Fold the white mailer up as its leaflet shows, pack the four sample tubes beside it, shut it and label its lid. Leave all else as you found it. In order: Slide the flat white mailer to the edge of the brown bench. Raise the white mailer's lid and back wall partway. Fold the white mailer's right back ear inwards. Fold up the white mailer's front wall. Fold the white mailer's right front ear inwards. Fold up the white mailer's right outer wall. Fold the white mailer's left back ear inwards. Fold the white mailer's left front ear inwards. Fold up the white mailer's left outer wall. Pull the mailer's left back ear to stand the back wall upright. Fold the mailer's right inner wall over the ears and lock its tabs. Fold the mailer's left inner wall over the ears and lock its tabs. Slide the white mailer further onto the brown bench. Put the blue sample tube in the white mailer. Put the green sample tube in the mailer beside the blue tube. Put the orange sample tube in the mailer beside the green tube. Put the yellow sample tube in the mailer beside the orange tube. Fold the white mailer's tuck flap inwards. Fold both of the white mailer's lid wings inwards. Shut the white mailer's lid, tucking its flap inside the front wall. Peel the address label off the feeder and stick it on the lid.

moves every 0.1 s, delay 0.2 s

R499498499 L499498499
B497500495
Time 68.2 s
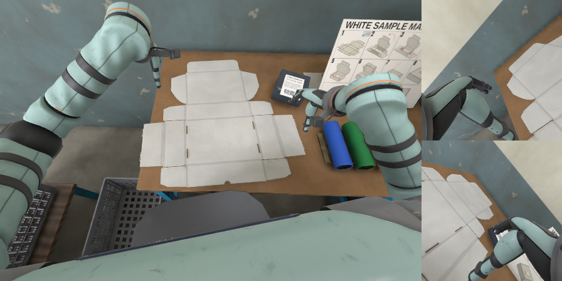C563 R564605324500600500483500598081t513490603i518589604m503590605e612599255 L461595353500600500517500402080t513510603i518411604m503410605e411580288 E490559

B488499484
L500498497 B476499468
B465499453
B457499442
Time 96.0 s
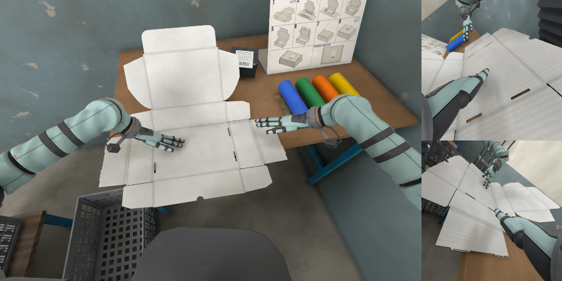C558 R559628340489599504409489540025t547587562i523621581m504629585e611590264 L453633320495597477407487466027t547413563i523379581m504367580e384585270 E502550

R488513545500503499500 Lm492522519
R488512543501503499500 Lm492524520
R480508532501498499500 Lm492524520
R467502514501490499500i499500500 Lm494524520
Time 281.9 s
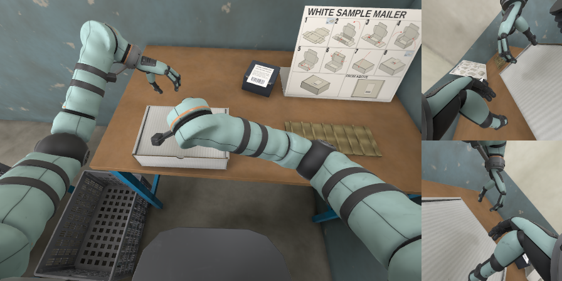C558 R492600333499596529491471595063t513491603i518567605m504567605e562589292 L465598356516599501402516489031t513485605i517441606m504440606e416587293 E502550

R541499528516503501500t500509500i500496500m500495500e545487498 L504493476498488510500t500489500i500506500m500506500
R541500528516503500500t500507499i500497500e541486496 L503494477498488510500t500488499i500506499m500506499
R540500528516504500500t500511500e537486494 L503494477497488510500t501492498i500506498m500504498
R540500527516504501500t500512500e533487493 L503495482498491508500t500498500i500503500m500503500
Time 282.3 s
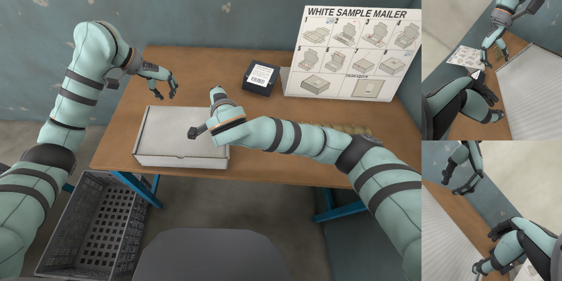C558 R510600346501586551495449586046t513505604i518563605m504563605e582584291 L466596346500600500405500470009t513473605i517450605m504450606e409588289 E502550

R540500528516503501500i500494499m500497500e530489491 L501497491499496503500t500497499i500501500m500501500
R540501528516503501500t501518497i500487497m500493498e525491491 L500498498499499500500t501488496i500506498m500503499
R539501528516504501500t500502500i500501500m499500500e520493491 Lt500499500i500499500m500501500
R539504528516504501500t500500501e514497492 L500499499t501493498i500505499m500503499
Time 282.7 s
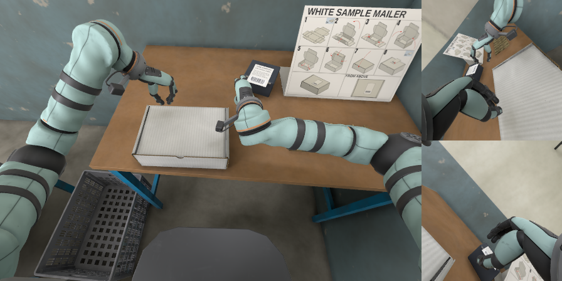C558 R525600358502573568500432573030t513516604i518557605m504560605e595578287 L466595343495600499407495464002t513468603i518454605m504452605e407587288 E502550

R538511527516503500500t500495501m500504501e509502493 Lt499504502i500497501m500499501
R529512520512502500500t500498500e503505495 Lt500498500i500501500m500501500
R513506508506501500500e499504498 Lt499504502i500497501m500498501
Lt500503501
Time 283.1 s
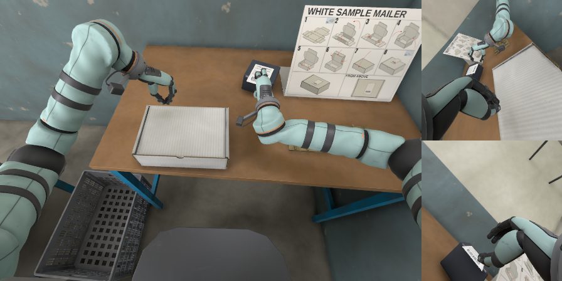C558 R541604370505557582503418557033t513516605i518562605m503562605e600578284 L466595343495600498407495464000t513466604i518454605m504454605e407587288 E502550

hold
hold
hold
hold
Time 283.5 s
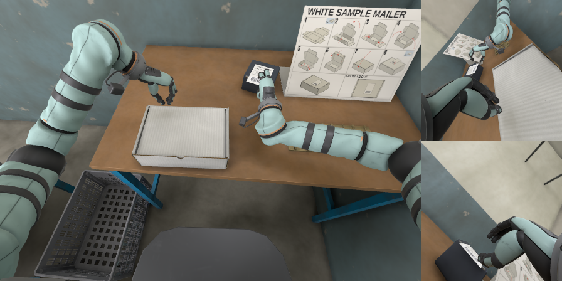C558 R541604370506556583503417556033t513516604i518562605m504562605e600579284 L466596343495600498407495464004t513469605i518452605m504452606e407587288 E502550

R500498500 L500498500
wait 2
R499498499
hold
R500501500501500501500t500503500i500497500m500498500
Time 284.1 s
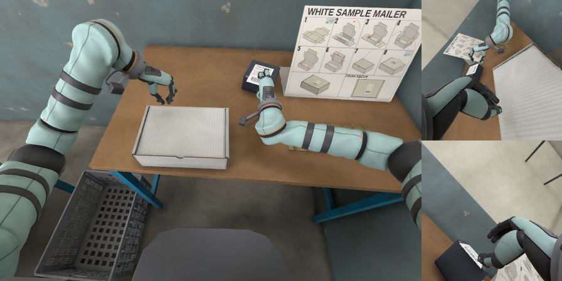C558 R541604370506556583503417556033t513516604i518562605m504562605e600579284 L466595343495600498407495464004t513469605i518452605m504452606e407587288 E502550

R500512505503500500500t500505500i500495500m500495500
R500523510505499499500
R501522513505499500500t500504500i500495500m500495500
R501513514503500500500t500504500i500495500m500495500e486504507
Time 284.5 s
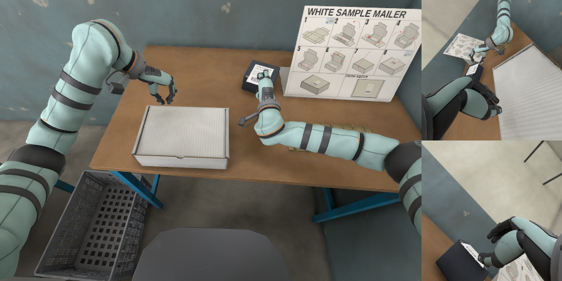C558 R541608373505553584503415553027t513519604i518559605m504559605e597582284 L466595343495600498407495464004t513469605i518452605m504452606e407587288 E502550

R501505513i500495500m500495500
R501501512t500504500i500495500m500495500
R501499512t500504500i500495500m500495500
R501499511i500495500m500495500
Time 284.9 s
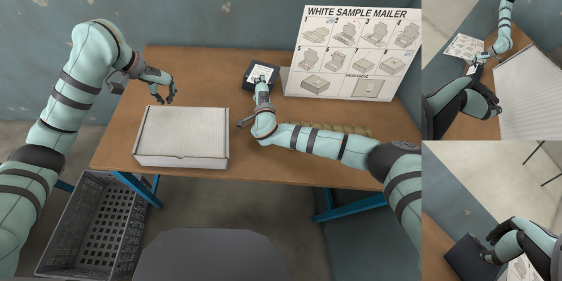C558 R541614379505550586503413550018t513523604i518553605m504553605e592583286 L466595343495600498407495464004t513469605i518452605m504452606e407587288 E502550

R500499506t500504500i500495500m500495500
R500498501t500504500i500494500m500495500
R500497499t500504500i500494500m500495500
R500497499t500504500i500494500m500495500
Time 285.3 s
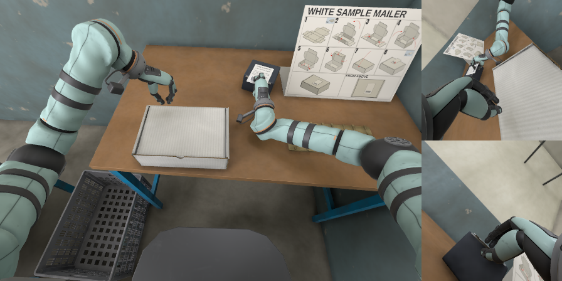C558 R542614383505550586503413550008t513527604i518548606m504548605e590583288 L466595343495600498407495464004t513469605i518452605m504452606e407587288 E502550

R500497499t499504500i500499499
R500497499t499505500i500500499m500500499
R501497499t500504499i500496499m500498499
R501496499t501509497i500493498m500497498
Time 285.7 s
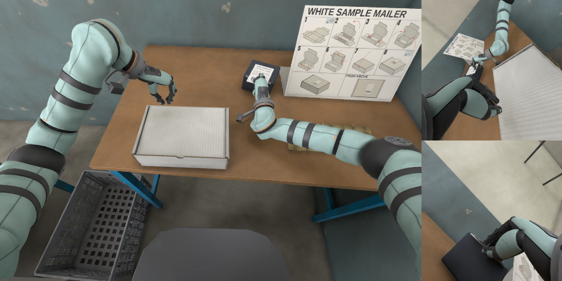C558 R541614383505550586503414550001t513530605i518543606m504544606e590583288 L466595343495600498407495464004t513469605i518452605m504452606e407587288 E502550

Rt502513494i499490496m500495498
hold
Rt501514495i498489495m500495498
hold
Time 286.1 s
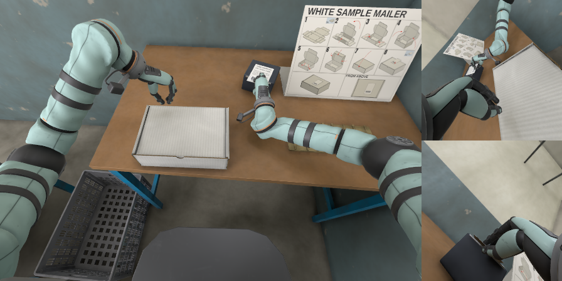C558 R542613383505550586503413550000t513532604i518542606m503543605e591582288 L466595343495600498407495464004t513469605i518452605m504452606e407587288 E502550

R500498498501500500500
R500494497503500500500t501513495
R500487495504500500500
R500475490506500500500e507494499
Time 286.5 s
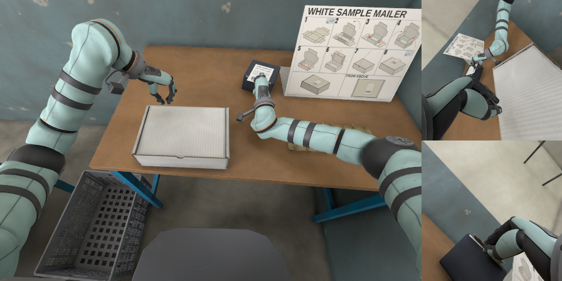C558 R542612383505548587503412548000t513533604i516542605m503542605e591583288 L466595343495600498407495464004t513469605i518452605m504452606e407587288 E502550

R500464485509500500500e511491498
R500460487509500500500e510491499
R499463492508500499500e507492500
R500477497505500499500e503495501
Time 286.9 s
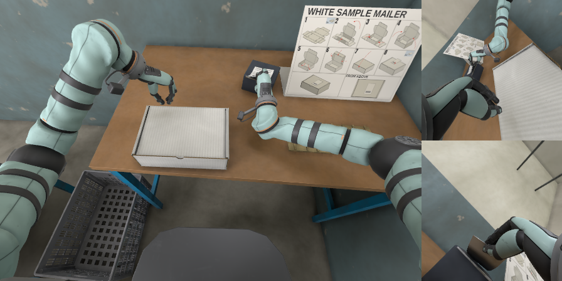C558 R541601379505540592503408540000t513534604i516542605m503542605e595580287 L466595343495600498407495464004t513469605i518452605m504452606e407587288 E502550

R500492499e500498501
R500498499501500500500
hold
R498497496
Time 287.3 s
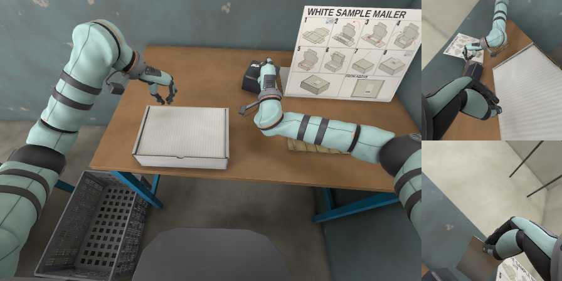C558 R541593378505535594502406535000t513534604i516542605m503542605e596578287 L466596343495600498407495464004t513469605i518452605m504452606e407587288 E502550

R487491485501498501500 L503499499
R474486473502495501500 L506499499
R468489467503494501500e496507499
R467494466503494501500e493509500
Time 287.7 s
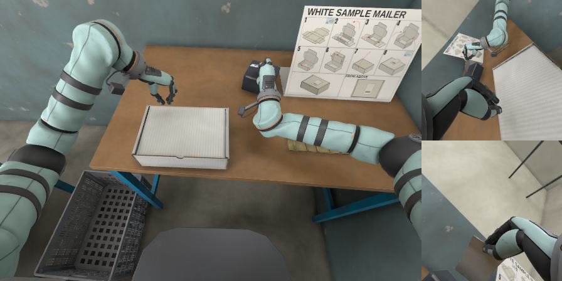C558 R537591374503533594502406533000t513534604i516542605m503542605e597579286 L467596343495600498407495464004t513469605i518452605m504452606e408587288 E502550

R467492466503494501500e491510500 L500498499
R467487467502494501500e490508501
R467487467502494501500e488509501
R467491466503494501500e485511501
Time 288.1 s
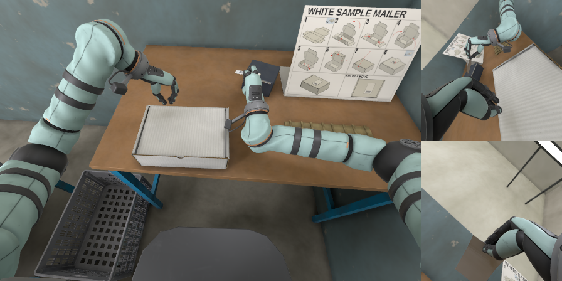C558 R522587359494530595500405530000t513534604i516542605m503542605e594583286 L467595343495600498407495464004t513469605i518452605m504452606e408587289 E502550

R467495465503494502500e483513501
R467498465503494502500e480514501
R467502466503494501500e478515500
R467505466502494501500e477515498
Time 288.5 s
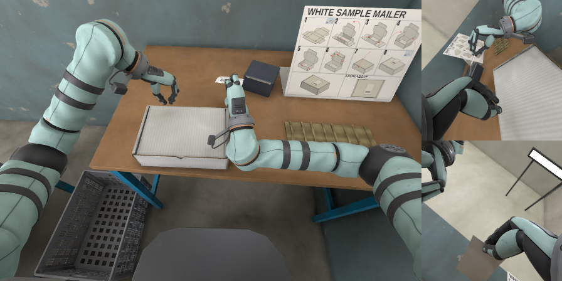C558 R507584344485526595500404526000t513534604i516542605m503542605e586589286 L467595343495600498407495464004t513469605i518452605m504452606e408587289 E502550

R468510466502494501500e476516496
R468513467503495501500e475516494
R468514467503495501500t500511496i500490496m501495497e474516493
R470512469502494501500e476513493
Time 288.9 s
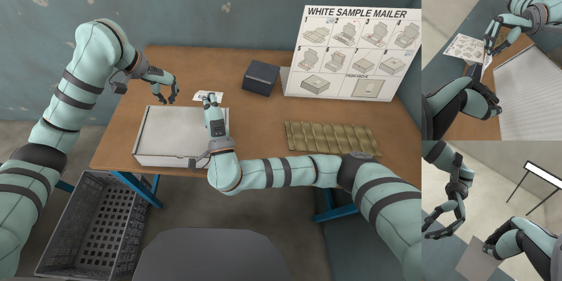C558 R491589328476522595500403522000t513534604i516542605m503542605e576596284 L467595343495600498407495464004t513469605i518452605m504452606e408587289 E502550

R482506481e486507496
R495501493e496502500
hold
hold
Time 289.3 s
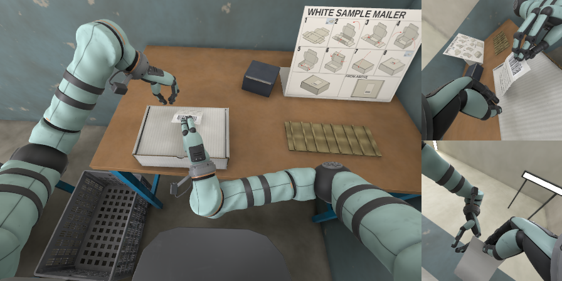C558 R482592320471520594499402520000t513533604i516542605m504541605e569601282 L468596343495600498407495464004t513469605i518452605m504452606e408587289 E502550

hold
hold
hold
hold
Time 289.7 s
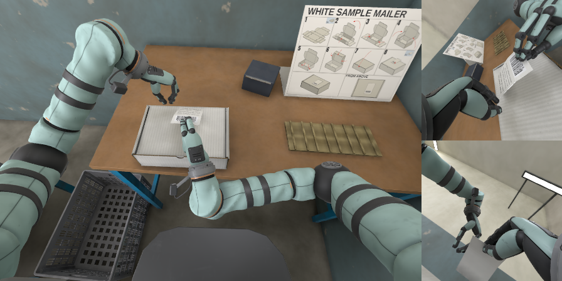C558 R482592320471520594499402521000t512533604i516542605m504541605e569600282 L467595343495600498407495464004t513469605i518452605m504452606e408587289 E502550

hold
R501510500500498500500 L519509495
R502520500499496499500 L537520493
R503522498495497499500 L538522494
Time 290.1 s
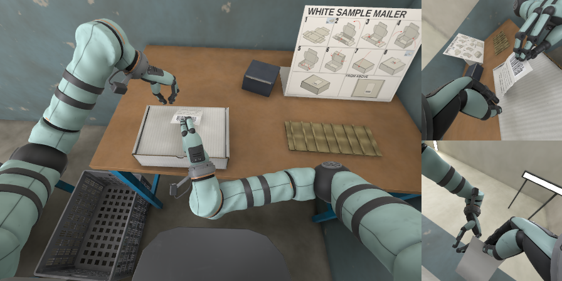C558 R482594320470520593499402521000t512533604i516542605m504541605e570600282 L471597342495600498407495464004t513469605i518452605m504452606e410588289 E502550

R502518497491499500500 L530520497e524515498
R500512496491500500500 L516514499
R499507496493500500500 L505508499
R499505497494500500500 L500505500
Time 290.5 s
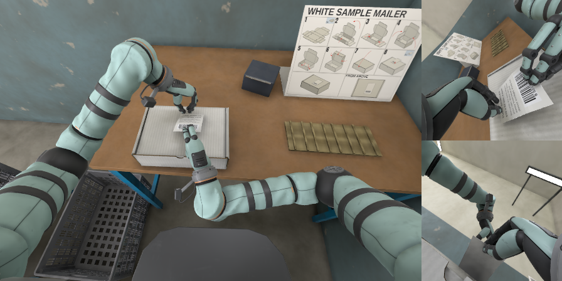C558 R482602319468528590498404529000t512533604i516542605m504541605e571603279 L483606341495600498407495464004t513469605i518452605m504452606e418594288 E502550

R500504497495500500500 L500505501
L500505501
R501499498499500501500 L500505500
L500505499
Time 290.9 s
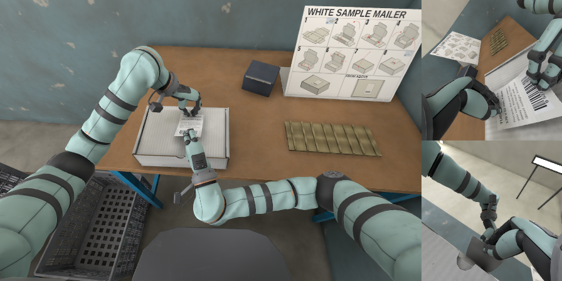C558 R482605318468536588498407537000t512533604i516542605m504541605e571604277 L483609342495600498407495464004t513469605i518452605m504452606e419595287 E502550

R500499499 L500505498
R500499500498500500500e500497504 L499504492
R500499501496500500500 L499504485
R500498501496500500500 L499503481
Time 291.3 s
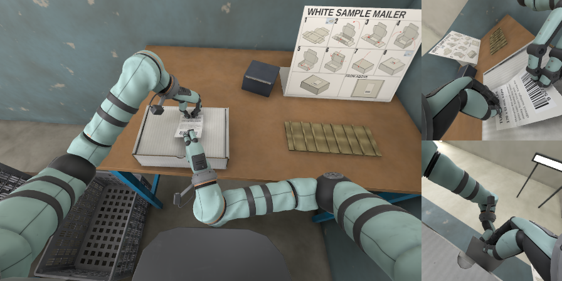C558 R482606318467536587499408538000t512533604i516542605m504541605e571604278 L483611342496600498407495464003t513469605i517453605m504453605e419597286 E502550

R500498501496500500500 L499503482i501497501m499498501
L499503488
Lm499498501
Li500497501m500498501
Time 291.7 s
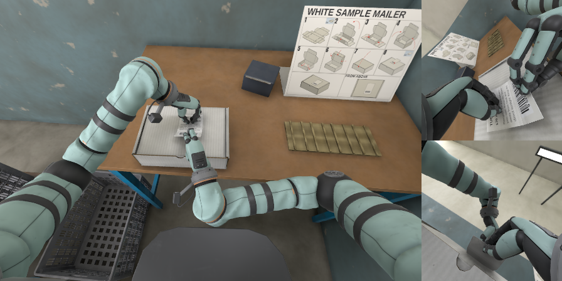C558 R482605319467542585499410544000t513533604i516542605m504541604e571604278 L483611335496600499407496464002t512468604i518453605m503453605e416598284 E502550

hold
Rt500509497i501491497m500497499
R501498500499500500500t500503499i500497499m500499499 Li501496501m500498501
R501497499498500500500t500499500i499500500m500501500 Lt502501500
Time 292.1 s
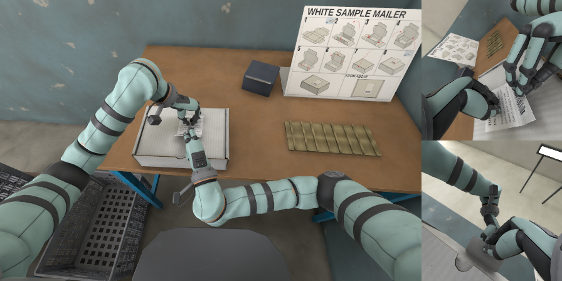C558 R482606319467542585499410544000t513533604i516542605m504541604e571604278 L483611335496600499407496464003t512469604i517453605m503453605e416598284 E502550

R500497499498499500500t500499500i499502500m500502500
R500497499498499500500t500499500i499505501m500503500 Lm500497501
R500497498498500500500t500498500i500504500m500503500 L500503498t501502501
R500497498498500500500t500495499i499509500m500508500 Li500496502
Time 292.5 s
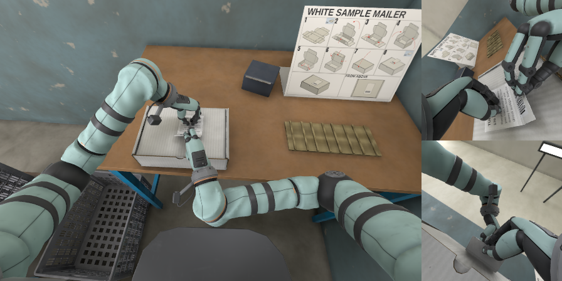C558 R482605319467544583498411546000t513531604i516543605m504542604e572604278 L483611335496600499407496464003t513469604i518453605m503453605e416598284 E502550

R500497498498500500500t500489500i500510500m500512501
R501497499497500501500t501489499i501513500
R501497500491500501500t501490500i502508500m500507501
R500497501485500500500t500494499 Lt500501500i501495501m501499501
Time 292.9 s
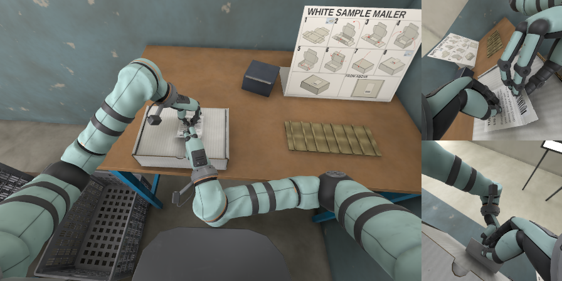C558 R482605318467547582498413549015t512523604i515550606m504551605e572604278 L483611335496600498407496464004t513469605i518453605m503451605e416598284 E502550

R500497501482500501500e499501499
R501498500482500501500t500499500 Li501494501
R501498496486499500500t501501500 Lt499500500m500499501
R500497493491499500500t501502500
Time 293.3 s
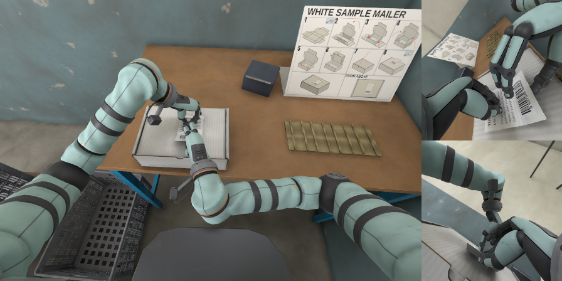C558 R482605319466566567500428570028t512515604i517556606m504556605e571605277 L483611335496600498407496464005t514470605i518453605m504452605e416598284 E502550

R500497491493500501500t501502500 Li500495502
R500497490493500501500t502502501 Lt498500500
R500498490t500504501 Lm499498501
R500498491t500505501 Lt500499500i500495501
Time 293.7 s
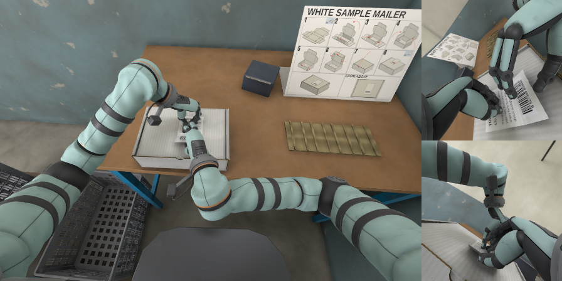C558 R482605316465573559499437578026t513518604i517556606m504556605e570607275 L483611335496600499407495464005t513470605i518452605m504452605e416598284 E502550

R501499494t500504500e499501500
Re499499502
hold
hold
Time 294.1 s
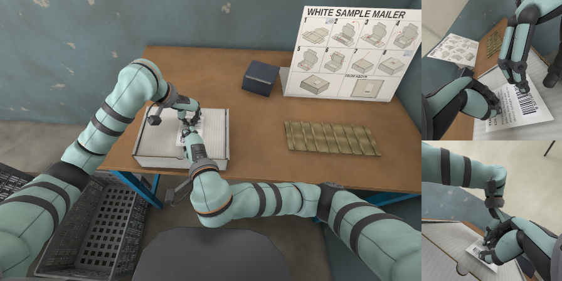C558 R482604313465574558499438578021t513522605i517556606m504556605e569608274 L483611335496600498407496464004t512469605i518452605m503452605e416598284 E502550

R500499500
hold
R509497499501501496500t500495500i500505500m500505500 L499503499m500499501
R525494496505503489500t500490500i500511500m500511500 L499502497500499501500t500500499
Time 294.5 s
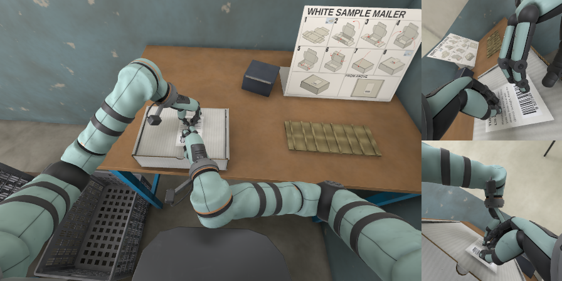C558 R482604313465574558499438578021t513522605i517556606m504556605e569608274 L483611335496600498407496464004t513469605i518452605m503452605e416598284 E502550

R536492495508504485500t500489500i500511500m500511500e521496497 L499502491e500505494
R539491494508505484500e524494499 L499502484
R541491499504505487500e526493497 L499502479
R542493508498506493500e530493494 L499503478t500500501m500501500
